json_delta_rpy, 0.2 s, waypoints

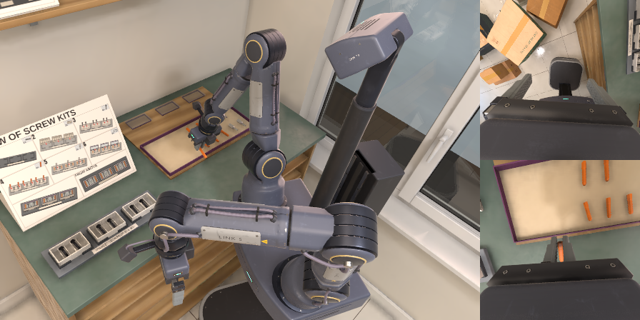R 177 -479 96, 9 -28 -96, -94 -34 1, 10. L 429 118 319, 0 0 -100, 0 -100 0, 110. Base. Camera 535 535 1135, -33 -62 -71, -93 34 13

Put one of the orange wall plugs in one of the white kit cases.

{"right": {"position": {"x": 20.0, "y": 20.4, "z": 1.1}, "rotation": {"roll": -1.6, "pitch": -1.0, "yaw": 0.3}, "grip": 0.07}, "left": {"position": {"x": 0.1, "y": 0.1, "z": -0.3}, "rotation": {"roll": -0.1, "pitch": 0.0, "yaw": 0.0}}, "base": {"forward": 0.0, "left": -0.1, "turn_left": 0.0}}
